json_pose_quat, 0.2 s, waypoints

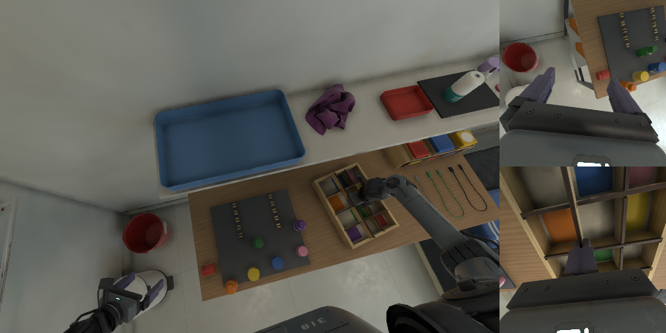R 265 -526 82, -1 0 -100, 10 -99 0, 4. L 213 335 281, 38 -32 -87, -48 -87 12, 94. Base. Head -17 69. Camera 214 -16 1035, 35 -11 -93, -29 -96 0
{"right": {"position": [0.265, -0.526, 0.082], "rotation": [0.002, 0.999, 0.052, -0.003], "gripper": 0.004}, "left": {"position": [0.213, 0.335, 0.281], "rotation": [0.117, 0.939, -0.225, 0.231], "gripper": 0.094}, "base": [0.000, 0.000, 0.000], "head": [-0.297, 1.200]}

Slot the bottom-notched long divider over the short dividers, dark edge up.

{"right": {"position": [0.265, -0.525, 0.055], "rotation": [0.002, 0.999, 0.055, 0.000], "gripper": 0.000}, "head": [-0.295, 1.200]}
